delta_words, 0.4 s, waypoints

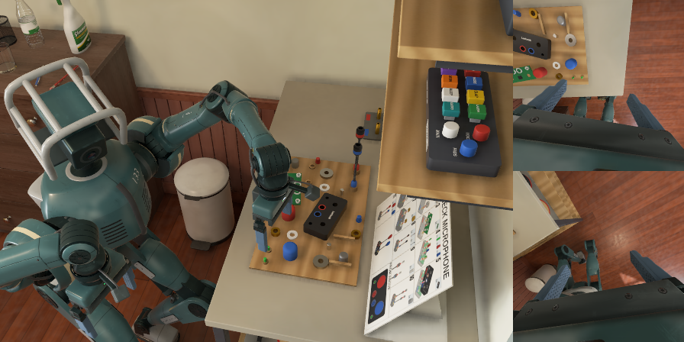R -339 876 535, 0 100 0, -48 0 -88, 110. L -9 893 738, 0 100 0, -48 0 -88, 110. Base. Camera 1152, -4 69 72, 100 6 0

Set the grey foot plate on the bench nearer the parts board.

R right 0 L right 0 B510531465
